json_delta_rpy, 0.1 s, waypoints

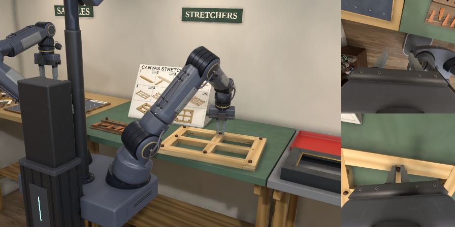R 522 -320 36, 16 6 -99, 35 -94 0, 13. L 202 397 240, 0 0 -100, 12 -99 0, 59. Base. Camera -840 -816 560, 83 46 -30, 49 -87 2

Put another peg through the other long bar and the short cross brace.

{"right": {"position": {"x": 0.5, "y": 0.1, "z": 1.1}, "rotation": {"roll": -0.2, "pitch": -0.6, "yaw": 0.1}, "grip": 0.23}, "left": {"position": {"x": -0.5, "y": 0.8, "z": -0.2}, "rotation": {"roll": -0.2, "pitch": 0.4, "yaw": 0.0}}, "base": {"forward": -0.5, "left": 0.0, "turn_left": 0.0}}
